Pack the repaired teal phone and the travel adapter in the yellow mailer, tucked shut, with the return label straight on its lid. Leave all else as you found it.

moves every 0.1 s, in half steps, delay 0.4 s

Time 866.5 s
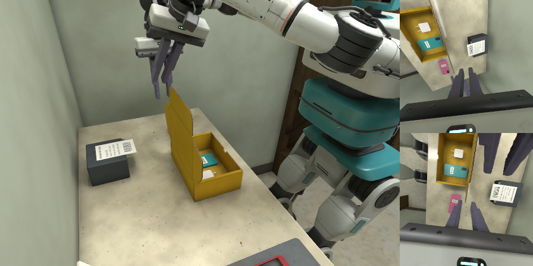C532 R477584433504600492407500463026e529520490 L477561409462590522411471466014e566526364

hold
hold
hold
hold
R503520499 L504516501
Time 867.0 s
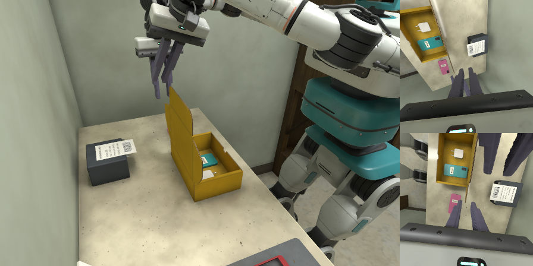C532 R477584433504600492407500463026e531521487 L477561410462590522411470466014e568526368

R506542496 L508534501
R506550496500502500500 L510540501
R503544497 L509534503
R501526498 L508520503
R500510500
hold
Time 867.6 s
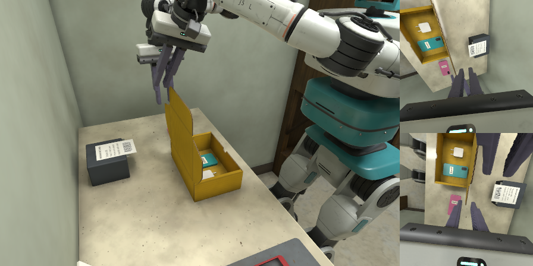C532 R477590432504600492407500464026e531523488 L478565410462590522411470466014e568528365

R500498500500500500474
hold
hold
hold
hold
hold
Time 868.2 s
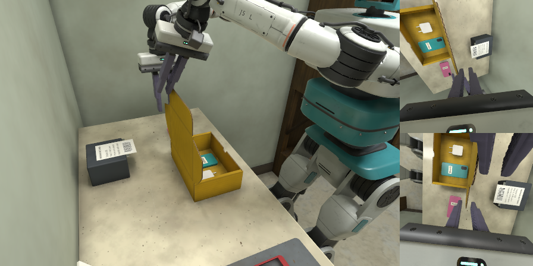C532 R478595432503600492407500464026e530525489 L479569410462590522411470466014e568531361

L502500501
L515502505
L530504511
L536510513
L535516515
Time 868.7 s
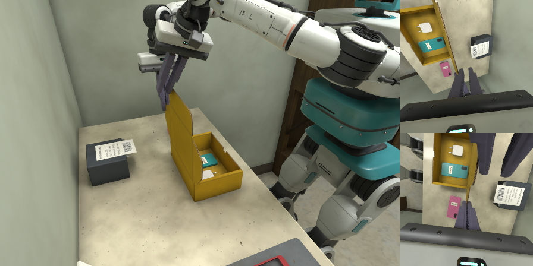C532 R478595432503600492407500464002e530525489 L480569410462590522411470466014e568531361

L533524514
L531532513
L525540509e502514484
L519544507
L511544504
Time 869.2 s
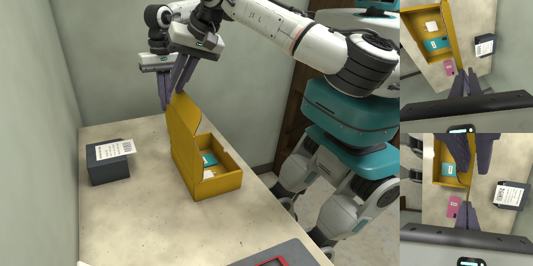C532 R478595432503600491407499463002e530525490 L488571413461589522411469465013e570533354

L504540501
L500526500
L498508499
L494484498
L491462497
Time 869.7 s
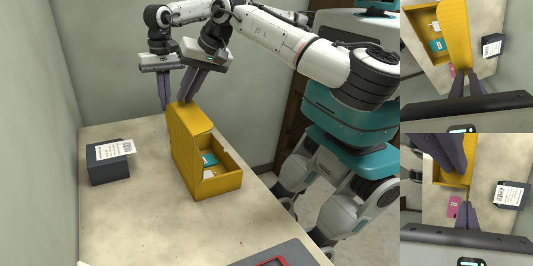C532 R478595432503600492407500464002e530525489 L492579415461590522411470466014e571537350

L484450492
L478446490500500500512
L482444485499500497500
L492444476499500496500
L507456450496498492500
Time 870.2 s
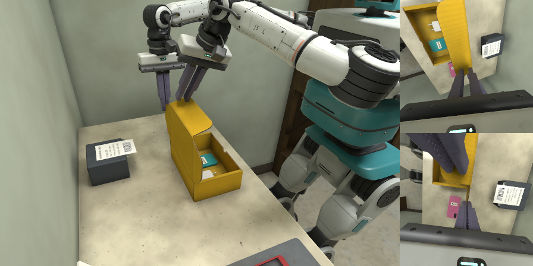C532 R477595432503600492407500464002e530525489 L491575415462590522411471466014e570536351

L523472423496498488500e517478470
L532494403493498485500e519486458
L535512396491498482500e518498455
L534526398492498480500e514506460
L534534399493498478500e515510465
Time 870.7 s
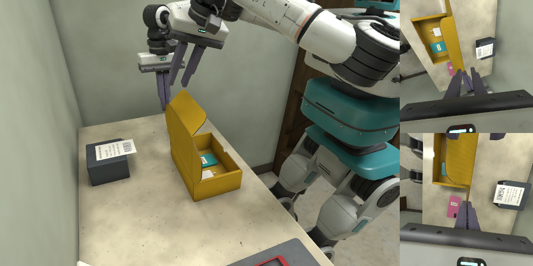C532 R477595432503600492407500464002e530525489 L491562403468593520409476466026e572527353

L531540407492498480500
L528544416493498483500
L525554424493498483500
L523562434493498485500
L515558459496498488500
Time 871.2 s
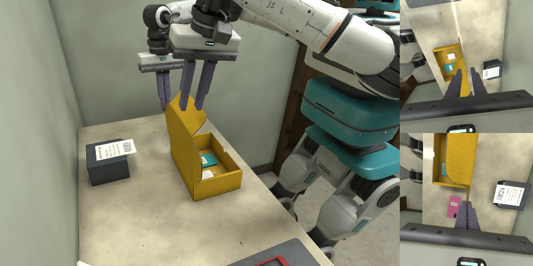C532 R477595432503600492407500464002e530525489 L499567378483598514407489465026e575528343

L507546481496500492500
L502526494497500497500
hold
hold
L500500500
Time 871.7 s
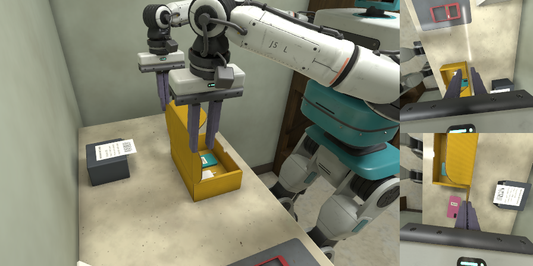C532 R477595432503600492407500464002e530525489 L505583361497600509407500464026e577536337

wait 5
L497520501
L497540503
R498500499 L497548503e502520494
L497544501500500500474e505514493
R500500500499500502500 L499526502e504508495
L499508502e503506499
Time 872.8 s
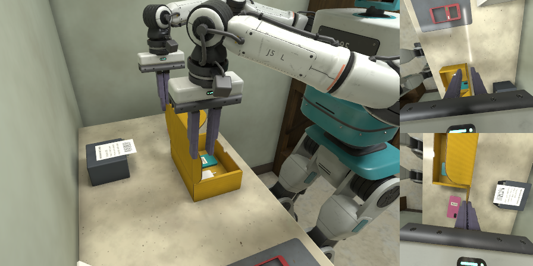C532 R478595432503600492407500464002e530525489 L505586361497600508407500464026e577537337

hold
L500500500
hold
L502498501500498500500
R504500501500508500500 L504498501500492500500
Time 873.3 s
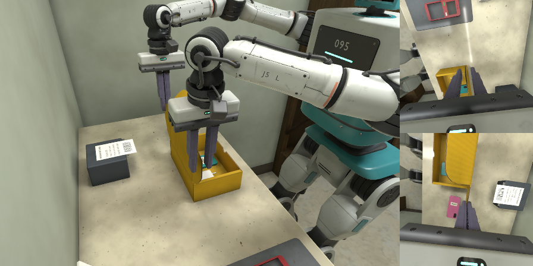C532 R477595432503600491407499464002e530525490 L504595362497600508407500464011e577541336

R508500503500518500500 L508498503500484500500
R514500503500532500500 L513500507500468500500
R520500503500544500500 L518500510502454501500
R525500502500552500500 L520500516502446501500
R527500501501558498500 L519498519501442498500
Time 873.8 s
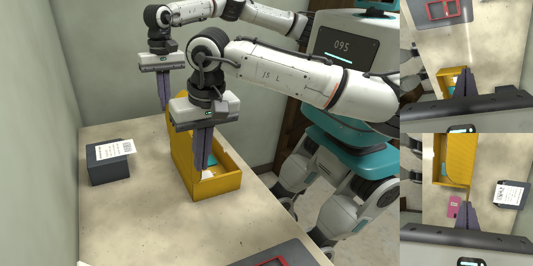C532 R478595432502600491405500468002e530524491 L505595362496600508408500460002e578541335

R529500497501560498500e509474510 L518498521501442498500e505496493
R528500493501560498500e509472503 L517500523501442498500e504494495
R527500490501560498500e509476499 L515500524503440499500
R526500488501560498500e509478493 L510500527503440499500
R522500485501560498500 L507500528500440500500
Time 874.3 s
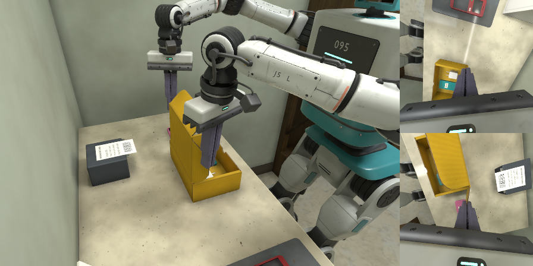C532 R484595433498600491401499514002e532519498 L509595366493600505436499423002e581542330

R521500482501558498500 L505498529500440500500
R519500481500558500500 L501498528500440500500
R518500479500558500500 L499500527502442501500
R517502481499552502500 L500500525501450504500
R516504484495544507500e503492499 L501504522499458508500e495494507
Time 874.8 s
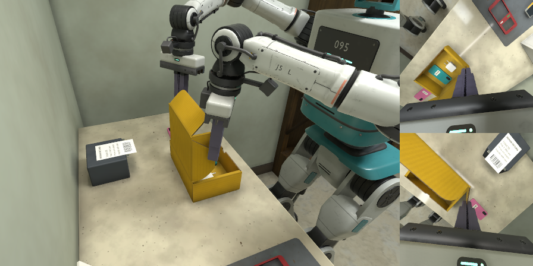C532 R490595430494600493420500561002e534514497 L512595372491600501481500402002e581542331

R517508493493532513500e505490515 L506506519497468514500
R518512498491522518500e512480521 L511510517495478520500
R520516505489512526500e514480533 L518516510491488526500
R523522508489504532500e511488542 L523520508489496532500
R524526511488500534500e503502539 L525524509485500535500
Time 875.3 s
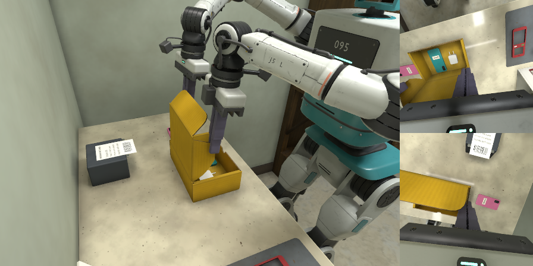C532 R495595425487599495462500593002e537509494 L513595379487599495534500406002e578541334

R523530512487500536500e494518536 L523528508485500535500
R522534510487500536500e484540528 L521532507485500535500
R518534509487502536500e474558518 L519532507485500537500
R513534507485502535500e473560505 L517532506487498536500
R511532506487502531500 L513530505488498534500
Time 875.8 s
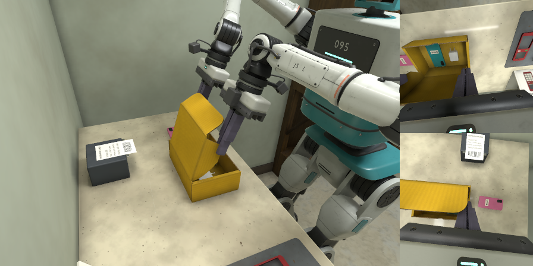C532 R500600426462592486468501595002e539506502 L517600382463592485540501409002e582543329

R508528503490502528500 L509526503489500530500
R506526502491500525500 L506524502491500526500
R504520501493500519500 L504518501493500521500
R502514501493502513500 L504512501495500515500
R500508500 L502506501
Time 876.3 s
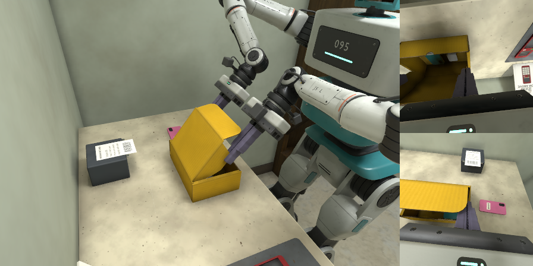C532 R506608428434571475467503594002e533519506 L522608384435571474540503408002e583550329

R500504500500500500500
hold
hold
L499498502499500502512
hold
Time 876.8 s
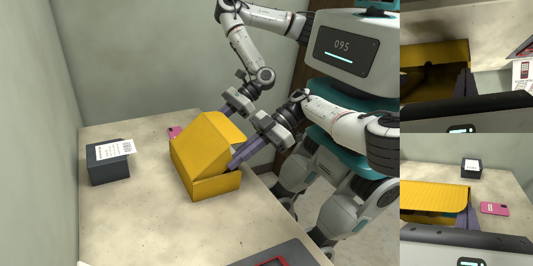C532 R507613428423557471467504594002e529530501 L524613384424558470539504408002e581557332

hold
hold
hold
L500502500
L509494503
L526482509
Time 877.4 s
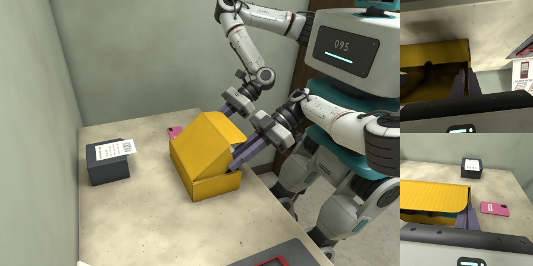C532 R507613428424557471467504594002e529530501 L523613384424557470539504408014e581557332

L538472511501500498500e494486504
L542468506
L538470488499498496500
L530474462500498489500
L510474442502500484500
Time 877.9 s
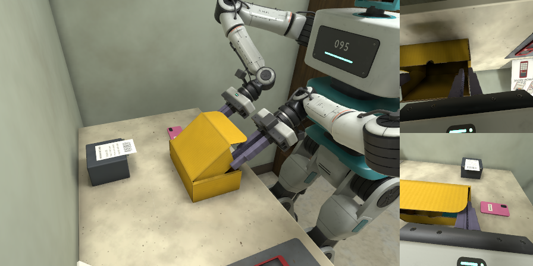C532 R507613428424557471467504594002e529530501 L527610386424557470539504408014e580555332

L485472429505500479500e566454428
Re501498498 L455470442511500474500e559452442
Re501498496 L428470470521502471500e533462472
L414476503528504470500e503476499
L415484531533506472500
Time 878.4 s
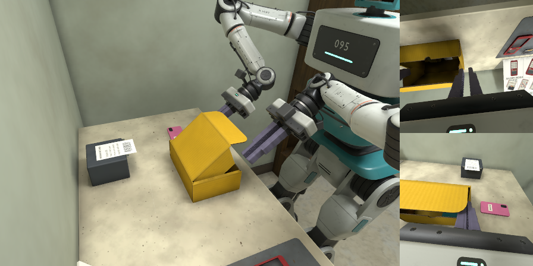C532 R507613428424557471467504594002e529529501 L534602377430565471539501408014e590548321

L421494555540510472500
L427502569544512471500
L431510580547514470500
L438518586546514472500
L450524582536512481500
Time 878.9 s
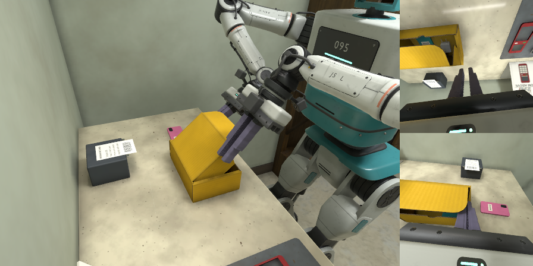C532 R507613428423557471467504594002e530529501 L516596374448584488538510408014e592542319

L462530571518506491500e460518558
L482534551
L507534528
R498502499500500500512 L518528510
L509512503500500500500
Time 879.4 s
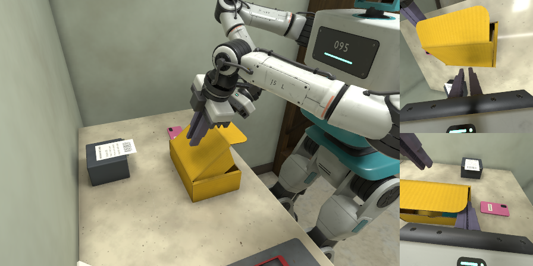C532 R507613428424557471467504594002e530529501 L498598394472591529534538414014e579549334

hold
R500500500
hold
hold
hold
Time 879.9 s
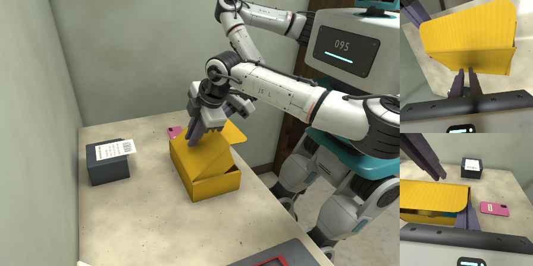C532 R507613428424557471467504594014e529529501 L498605402473591531534539414014e577552337

R516486508
R533474514
R543472515501504498500e505482491
R547474512504512495500e502480469
R554482502510522489500e499488436
R565488491514530484500e499496406
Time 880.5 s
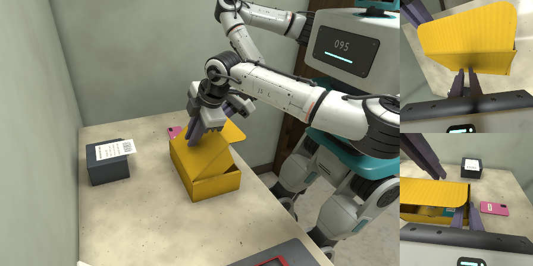C532 R509611429424558471467504594014e530528502 L498605402473591531533539414014e577552337

R573484475514530477500
R573476462513526475500
R553460451509510474500
R527446442504492476500
R492444444498474480500
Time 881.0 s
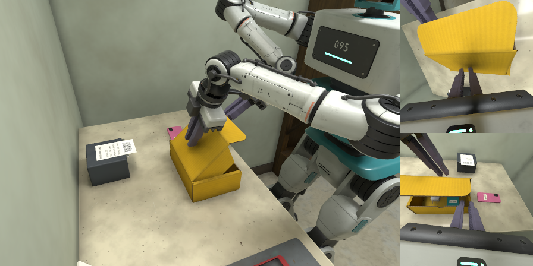C532 R522606431425565486481500598014e530525489 L498605402473591531533539414014e577552337

R466452447496464488500
R457468459494466494500 L500502500
R465490473495474496500
R478524484496484499500
R489550494
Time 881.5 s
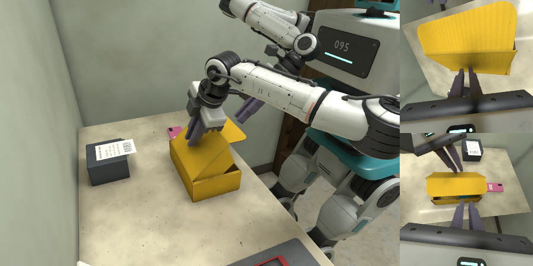C532 R533594417441580493483496598014e532520482 L498605402473591531533539414014e577552337

R491552497500500500500e493522491
R487542495
R485530495 L500502500
R485522495 L502502501
R485514495
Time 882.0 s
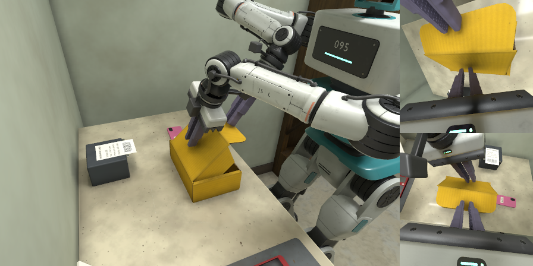C532 R525597410447582479463500593014e530525491 L498605402473591531534539414014e577552337

R483512494 L502502501
R485510495 L504502501
R487506495
R489504496
L504502501
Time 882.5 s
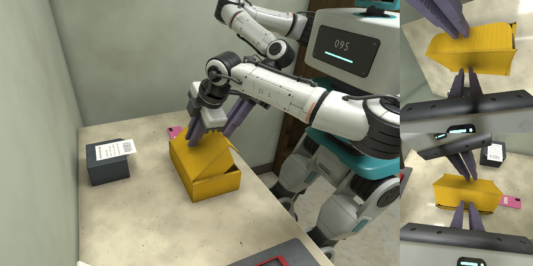C532 R522603409447582479463500593014e529528490 L498605402473591531533539414014e577552337

hold
hold
R498504499 L506504502
R502510501 L508506503
R504514501 L509508503
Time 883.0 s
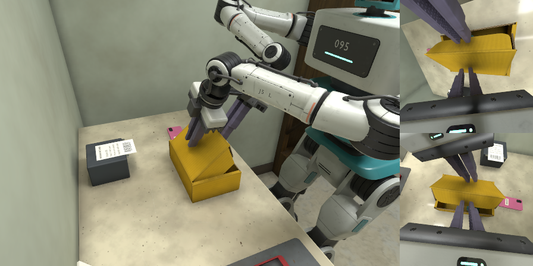C532 R520604408447582479463500593014e529529490 L498605402472591531533539414013e577552337

R502516501 L511510504
R502520501 L511512504
R502522501 L511512506
R502522501 L513514507
R501522503 L513514507
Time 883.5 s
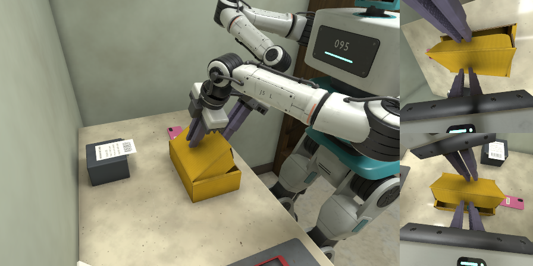C532 R521607408447582479463500593014e529530489 L499606402472591531533539414014e577552336

R501518503 L513514507
R502516501 L511514506
R502514501e500504494 L511514506
R502510501e500498494 L511514506
R502504501e501496496 L509512505
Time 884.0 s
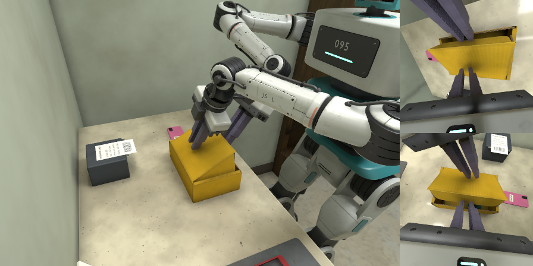C532 R522613409447582479463500593014e528534488 L500608403472591531533539414014e578553336

Re501500498
hold
hold
L508510503
R497496501 L511516504
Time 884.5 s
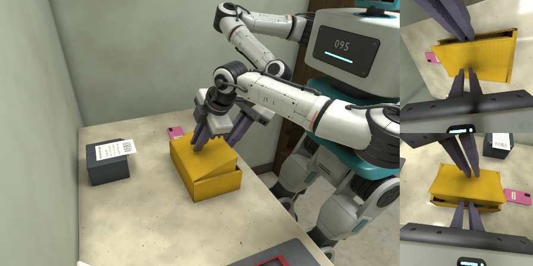C532 R524616409447582479463500593014e528535487 L502610403472591531533539414014e578555335

R509486505497502501500 L513524505501498498500
R517472512494502500500 L513526505
R497456520484504492500 L511526504
R469446527472508484500 L506520502
R444446531461512478500 L504516501
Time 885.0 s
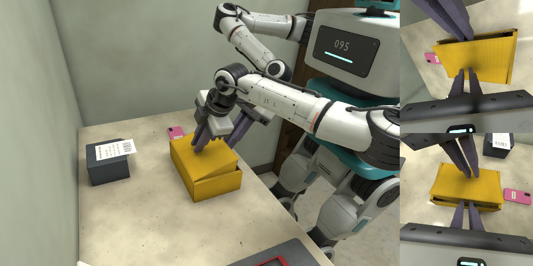C532 R525616410447582479463500593014e528535487 L502611403471591531533539414013e579555335

R429452528456514476521 L504514501
R415462523452518473500e541528625
R409474517451520472500e541530599 L502504501
R407488510451522472500e534534571 L502488501
R405500505452522473500e523538544 L503472497e496480499
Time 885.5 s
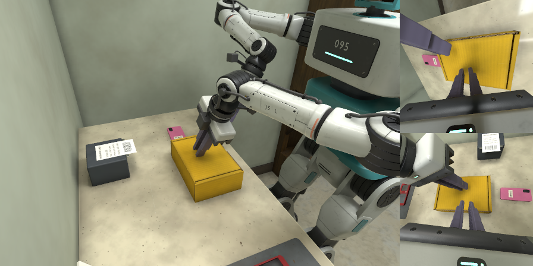C532 R516602417457581459474532591014e532536517 L504616404472591531534539415013e580558334

R404510502452524474500e513540524 L508466477496500499500
R404518500452526474500 L517474451492500499518
R404526500452528474500 L524482426489500500500
R401530499453530477500 L528482410485498499500
R402532501456530480500 L532480403482498498500
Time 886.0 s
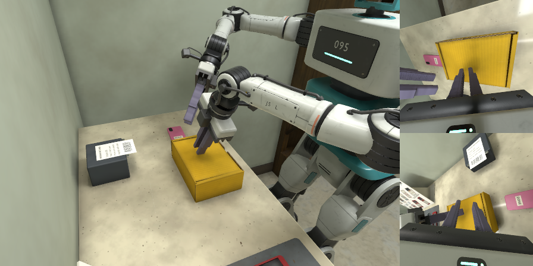C532 R492599419466568435503570572035e539543533 L504612403472591530534539414014e579556334

R405532505462528482500 L532476403480500497500
R421528506471522487500e501548479 L530478409482500496500e536472464
R446520502480514491500e503558473 L527482418486498497500e535474468
R471508498491506497500 L523486436491498497500
L517492457494500498500
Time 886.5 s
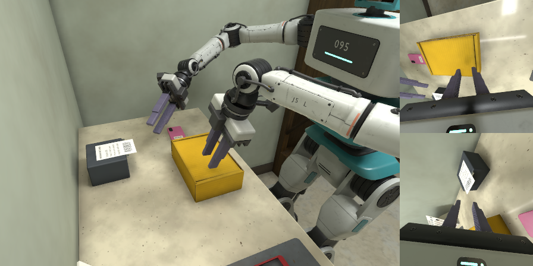C532 R465607420459545420535588531035e539558532 L512606381473595517535527410032e587551323

L508496477
R503498497500500500500
hold
hold
R494506487
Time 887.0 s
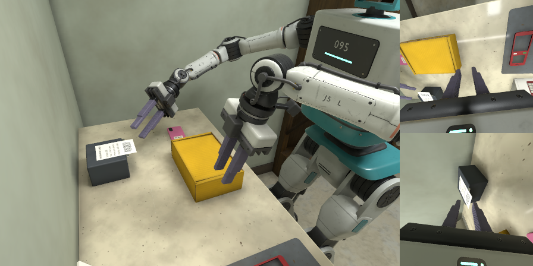C532 R455610421454537419542589517035e540571526 L518602363474596508536518409032e597546315

R487512476
R485516471
R485514471
R485512471
R485512476500500500465
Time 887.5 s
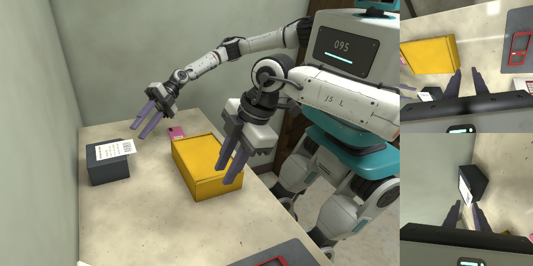C532 R455611419454537419542589517035e539571525 L518602363474596508536517409032e597546315

R490508486
hold
hold
hold
hold
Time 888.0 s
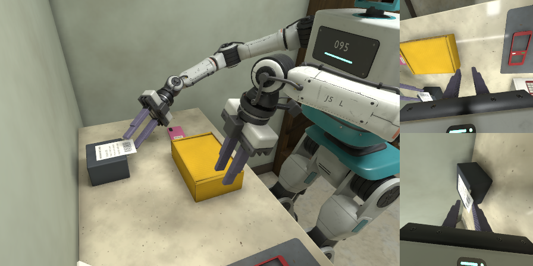C532 R450614412455537419542589517024e537575515 L518602363474596508536517409032e597546315

R504502501
R504482501
R502460501
R499444502
R499444502
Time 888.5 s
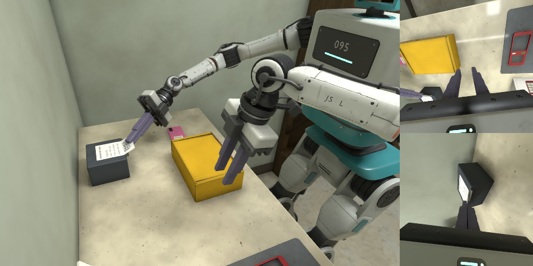C532 R450614412454536419542589516000e537575515 L518602363474596508536517409032e597546315

R500444500
R506446500
R534462495499498502500
R565480491495498507500
R591494488489494519500
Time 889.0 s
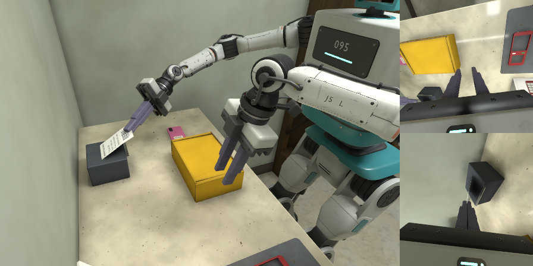C532 R450602412454537419542589517000e535567518 L518602363474596508536517409032e597546315

R608496483483488530500
R617498482484490528500e513474530
R620498485488494521500e506464519
R617498488e504470512
R614506490501500498500e501472504
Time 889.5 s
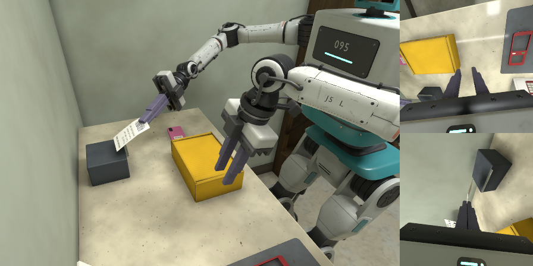C532 R466595410454528416532594513000e536557526 L518602363474596508536518409032e597546315

R608508489507504487500e491460488
R600512489511508481500
R580512490513506481500
R558510493510504484500
R529506495505502491500
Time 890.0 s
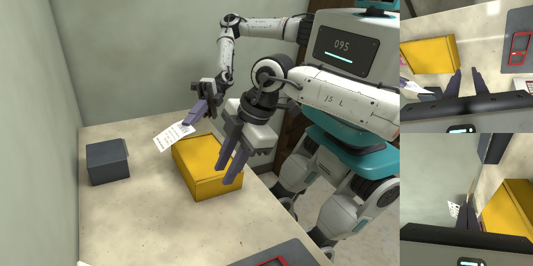C532 R500596407453519414524597508000e538547531 L518602363474596508536517409032e597546315

hold
hold
hold
hold
hold
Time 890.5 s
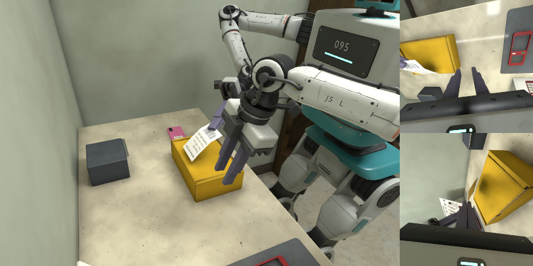C532 R513598405452530418535593514000e535541526 L518602363474596508536517409032e597546315

R504512501 L487504519498500499500
R508524503 L473506539496500499500
R509530503 L457504561492500497500
R511528504 L448500575491500497500
R511528504e504534508 L443500584489500496500
